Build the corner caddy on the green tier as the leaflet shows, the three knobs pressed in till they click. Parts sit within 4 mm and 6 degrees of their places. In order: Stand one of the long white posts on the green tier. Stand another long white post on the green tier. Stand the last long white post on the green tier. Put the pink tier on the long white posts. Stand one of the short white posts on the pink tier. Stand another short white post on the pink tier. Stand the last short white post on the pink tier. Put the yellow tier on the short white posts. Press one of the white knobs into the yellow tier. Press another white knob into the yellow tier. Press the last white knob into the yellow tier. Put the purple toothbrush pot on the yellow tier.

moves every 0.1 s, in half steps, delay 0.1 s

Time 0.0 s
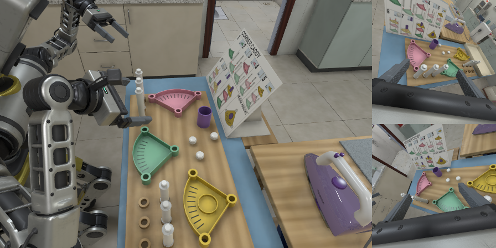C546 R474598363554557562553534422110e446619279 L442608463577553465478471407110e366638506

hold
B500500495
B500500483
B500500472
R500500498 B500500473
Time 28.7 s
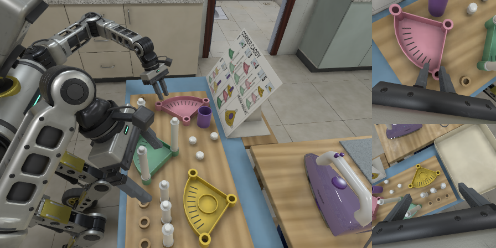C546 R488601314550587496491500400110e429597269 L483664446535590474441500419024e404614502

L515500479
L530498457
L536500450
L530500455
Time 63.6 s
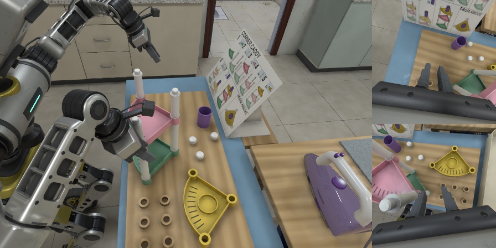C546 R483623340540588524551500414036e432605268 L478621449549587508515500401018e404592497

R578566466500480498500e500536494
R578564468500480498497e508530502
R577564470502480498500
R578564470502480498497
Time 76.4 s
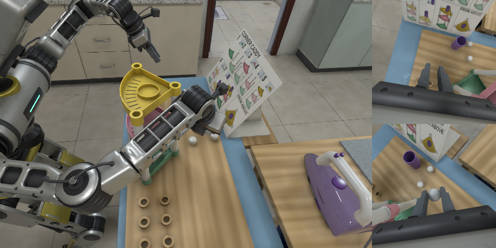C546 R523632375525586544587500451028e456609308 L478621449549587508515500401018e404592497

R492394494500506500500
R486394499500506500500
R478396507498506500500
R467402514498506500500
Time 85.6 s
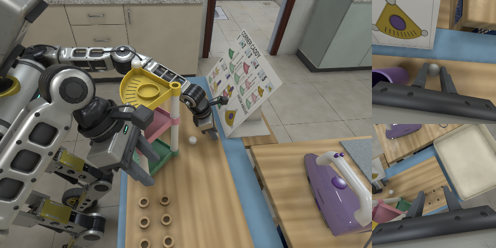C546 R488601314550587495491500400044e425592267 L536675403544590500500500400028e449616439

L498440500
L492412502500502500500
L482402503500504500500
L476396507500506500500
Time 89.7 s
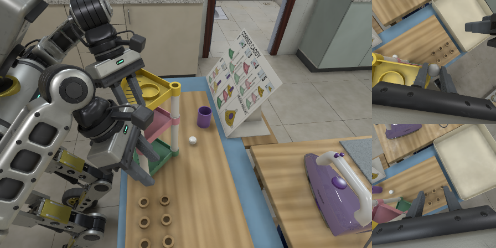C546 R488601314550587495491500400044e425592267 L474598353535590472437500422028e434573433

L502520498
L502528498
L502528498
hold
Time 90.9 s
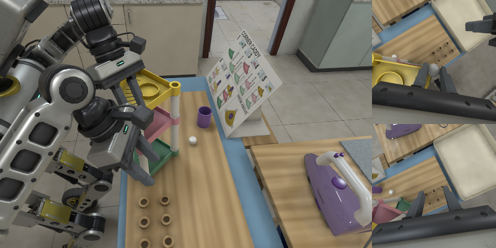C546 R488601314550587495491500400044e425592267 L474598353534590472437500422028e434573433

hold
hold
L500504500
L500510500502500500516
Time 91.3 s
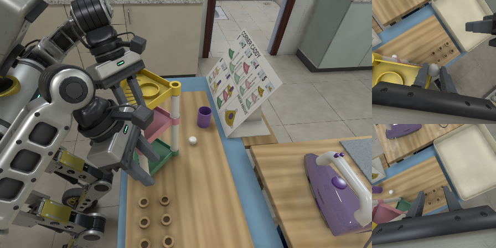C546 R488601314550587495491500400044e425592267 L474598353534589472437500422028e434573433

hold
hold
hold
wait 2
L494472506
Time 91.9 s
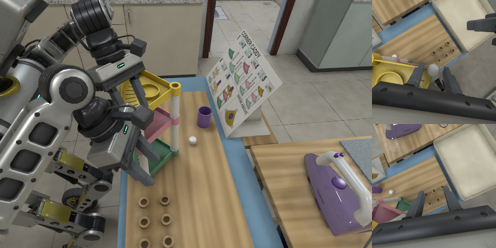C546 R488601314550587495491500400044e425592267 L474599353534590472437500422044e435573433

L489446514
L493440526
L504452536
L521466555498500500500
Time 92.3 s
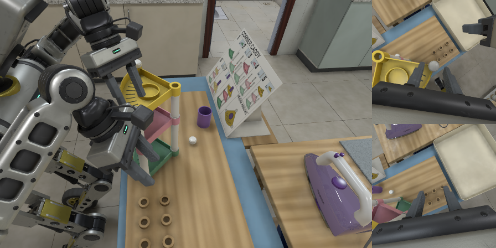C546 R488601314550587495491500400044e425592267 L473590356535590472437500422044e432570433

L537480572
L552496587498500498500
L562510589500500498503
L568522589500500498500
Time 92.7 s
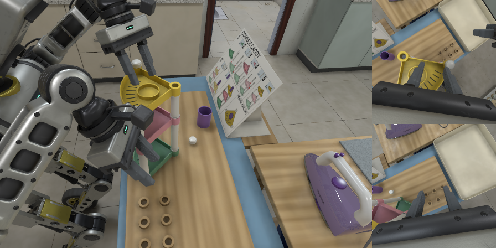C546 R488601314550587495491500400044e425592267 L480586370535589471437500422044e432571442

L570528585
L572534583498500498500
L570538579
L571546575
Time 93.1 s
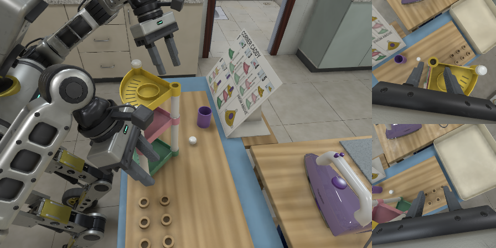C546 R488601314550587495491500400044e425592267 L495591388536589471437500422047e435578453

L569554569500500498503
L561568559
L552582546498498498500
L539596530
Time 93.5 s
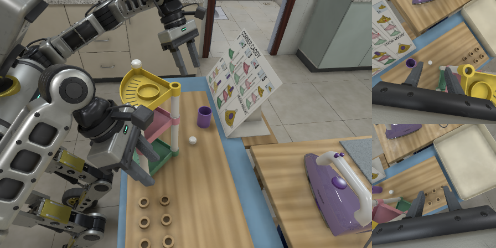C546 R488601314550587495491500400044e425592267 L509603403537588470437500423050e437586459

L525606515498500498500
L514610501e505548528
L506612492500500498503e503542522
L499610484
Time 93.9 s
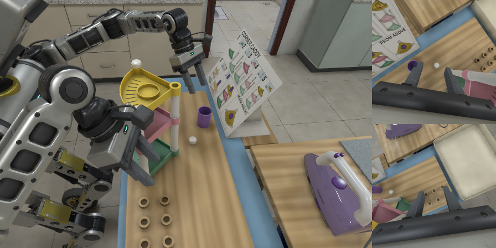C546 R488601314550587495491500400044e425592267 L515625407538587469437500422050e439597466

L493610478498500500500
L489608473
L485604471
L485586471500500498500
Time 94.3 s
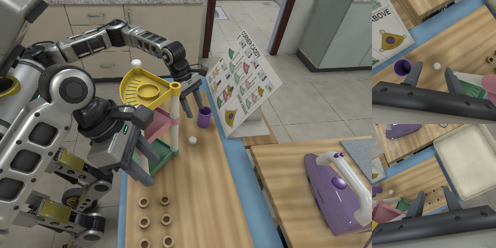C546 R488601314550587495491500400044e425592267 L514648403538587469437500422053e440607469

L487564477
L493532488
hold
L500500500
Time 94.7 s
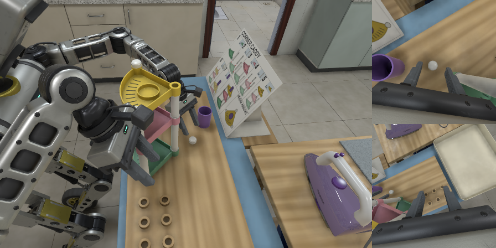C546 R488601314550587495491500400044e425592267 L512662398539587469437500422053e441613468

hold
hold
L506526496
L512552493
L512562491
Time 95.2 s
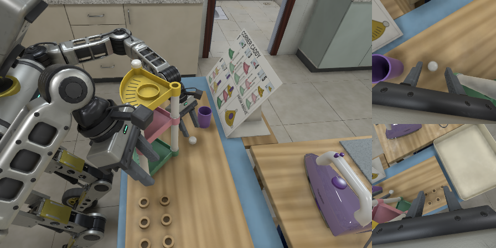C546 R488600314550587495491500400044e425592267 L512666398539587469437500422053e441614468

L510552492498500498500
L504532494
hold
hold
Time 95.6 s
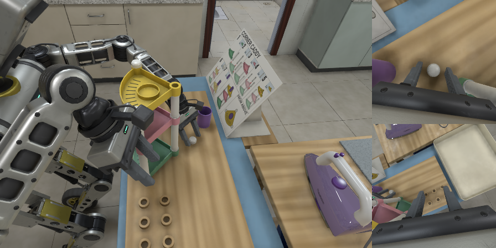C546 R488601314550587495491500400044e425592267 L514675396539586468437500422053e443620466

L500498500500500500460
L502498500500500500460
L502500500500500500460
L500500500500500500490
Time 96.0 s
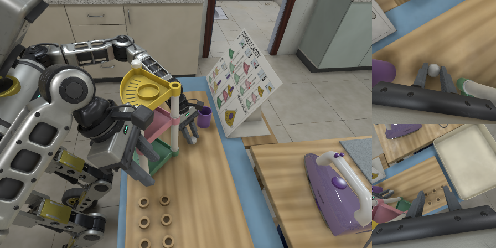C546 R488601314550587495491500400044e425592267 L514675396539586468437500422028e443620465

L498500500500500500490
L500500500500500500490
hold
L500500500
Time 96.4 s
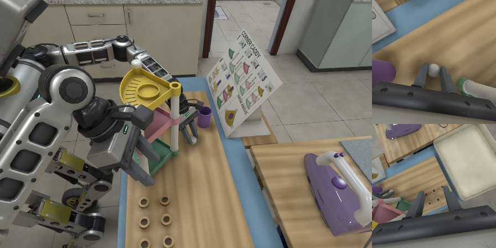C546 R488601314550587495491500400044e425592267 L514675396539586468437500422028e443620465

hold
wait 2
L502470502
L506440508500498500500
L515422521500496500500
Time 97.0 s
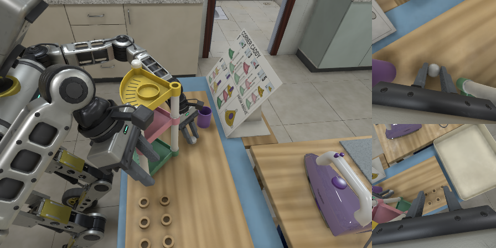C546 R488601314550587495491500400044e425592267 L514673396539586468437500422028e442619466

L523424531500494500500
L526426535500492502500
L526428533500490500500
L519416521500490500500
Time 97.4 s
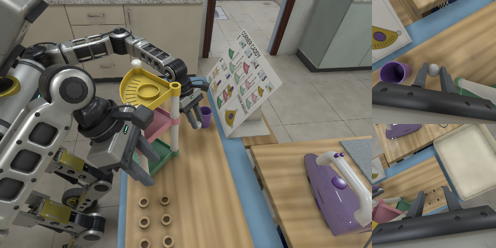C546 R488601314550587495491500400044e425592267 L518657402540586470440500420028e442612466

L510402506502490500500
L500394492502490500500
L495392484500490500500e499442470
L491392476500490500500e494436466
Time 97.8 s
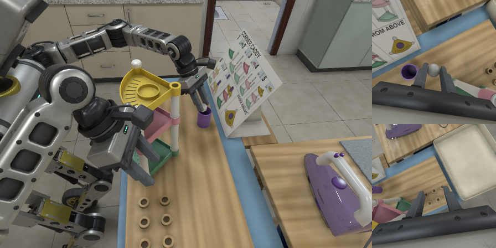C546 R488601314550587495491500400044e425592267 L521637404543586473446500416028e442603463

L487394471500492500500
L481398469500492500500
L478398467500492500500
L470400463500492500500
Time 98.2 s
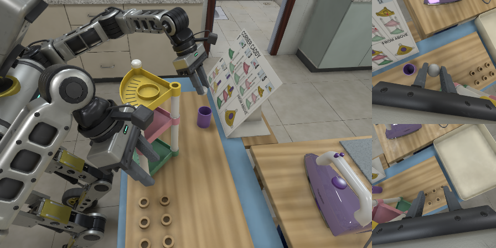C546 R488601314550587495491500400044e425592267 L518614399544586476452500412028e441590455

L462408460500492500500
L454428462500492500500
L448448464500492500500
L442472465500494500500
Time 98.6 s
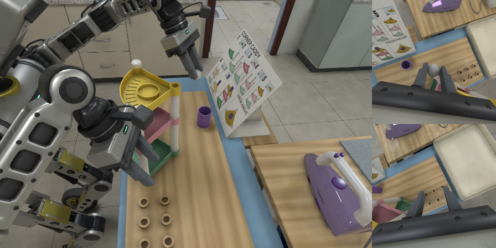C546 R488601314550587495491500400044e425592267 L510595391546586478457500410028e438580446

L443490467500494500500
L457510478
L475522487500498502500
L490520496
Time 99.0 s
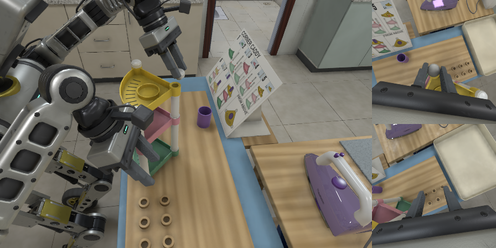C546 R488601314550587495491500400044e425592267 L499592384547586481461500408028e435576447

hold
hold
L500500500
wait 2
L500504500
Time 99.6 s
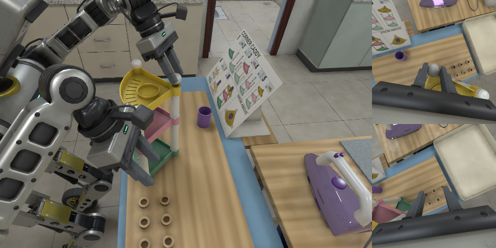C546 R488601314550587495491500400044e425592267 L498595383546587481462500408028e435576448

L498508500498500498500
L498512500
L500514502
L500516500
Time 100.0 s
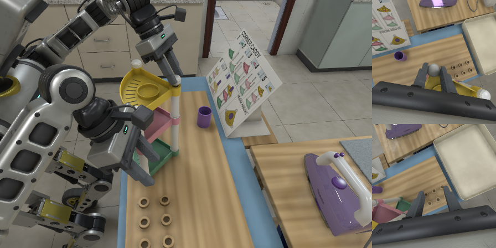C546 R488601314550587495491500400044e425592267 L497596383547586480462499408028e435577450

L500516500
L502516500
L502516500
L502522498
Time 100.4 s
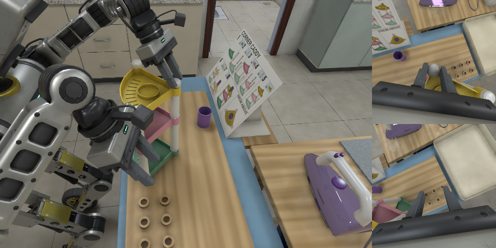C546 R488600314550587495491500400044e425592267 L497599383547586480462499408028e436578451

L504528498
L504528498
hold
L502518500
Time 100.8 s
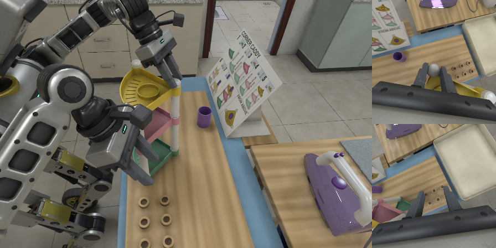C546 R488600314550587495491500400044e425592267 L497599383549585479462499408028e436579452

L500508500
L500498500
L500492500
L500490500
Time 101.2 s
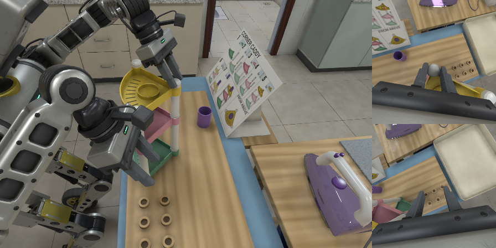C546 R488601314550587495491500400044e425592267 L497599383547586480462500408028e436578451

hold
hold
hold
L500504500
L500510500500500500516
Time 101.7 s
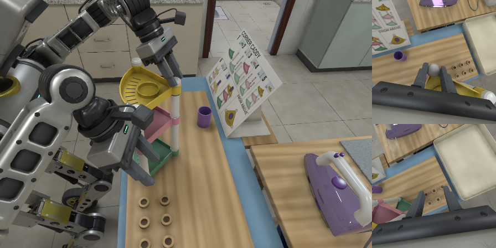C546 R488600314550587495491500400044e425592267 L497598383547586480462500408028e435578451

hold
hold
hold
hold
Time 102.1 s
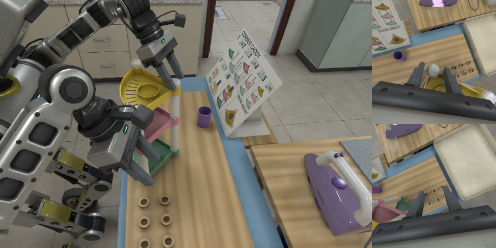C546 R488601314550587495491500400044e425592267 L497599383547586480462500408044e436578451

hold
L492474504
L488450507
L491444518500498500500
L503458526500496500500
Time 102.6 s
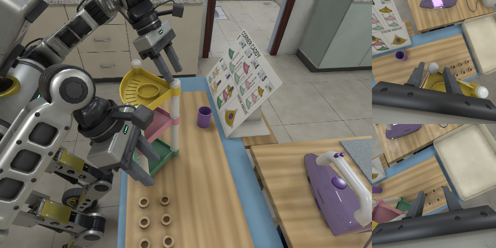C546 R488601314550587495491500400044e425592267 L496592385547586480462500408044e434576450

L518478541500494500500
L532498552500490500508
L541528560500488500500
L545554562500486498512
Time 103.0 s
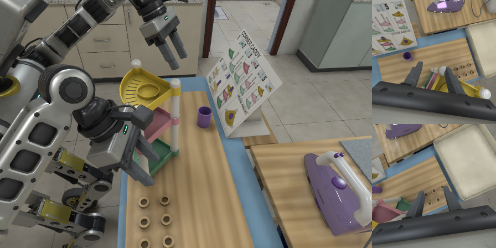C546 R488601314550587495491500400044e425592267 L500589394548586483467499406052e433575452

L545576560500486498500
L544588552500486500510
L540596546500486500500
L534600542500486498505
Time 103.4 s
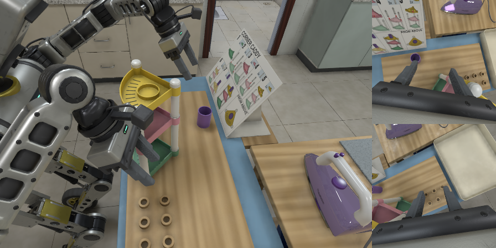C546 R488601314550587495491500400044e425592267 L510605406550586488477499403074e435583460

L530602541500488498500
L530602539500490500503e505540526
L528604537500490500500
L526604535500490498500
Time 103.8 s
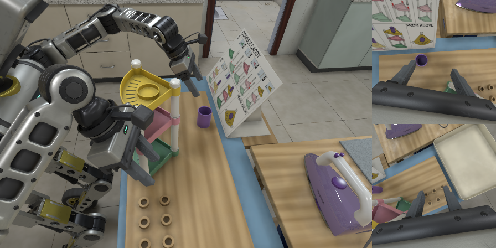C546 R488601314550587495491500400044e425592267 L516627414552585492485500401082e436592467

L524604535500492498500
L524600533500492500500
L519584527500494500500
L513562519500496500500
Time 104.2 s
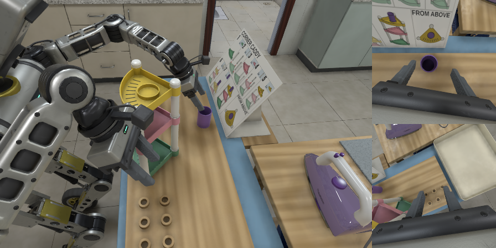C546 R488601314550587495491500400044e425592267 L522649421552585495491500400082e438602471

L507532512
hold
L500500500
hold
hold
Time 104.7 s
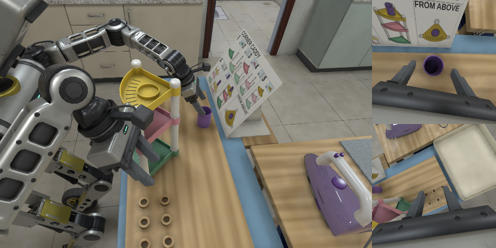C546 R488601314550587495491500400044e425592267 L523655424552585496493500400082e438606472

L504518498500500498500
L510536498
L514554499
L516558499
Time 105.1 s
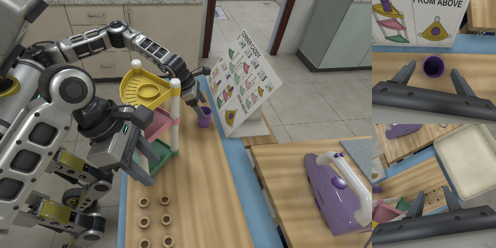C546 R488601314550587495491500400044e425592267 L524660423553585496493500400082e439608471

L514552499
L510538498
L506520498
hold
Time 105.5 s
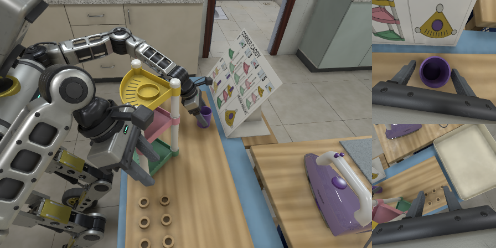C546 R488601314550587495491500400044e425592267 L527670423553585496493500400082e441614469

L500500500
L498500500500500500460
L500500500500500500460
L500500500500500500460
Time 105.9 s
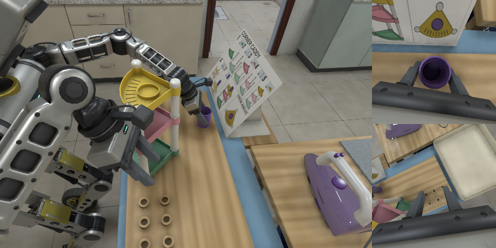C546 R488601314550587495491500400044e425592267 L527670423553585496493500400054e441614469

L500500500500500500490
L500500500500500500490
L500500500500500500490
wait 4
L498472500e498476500
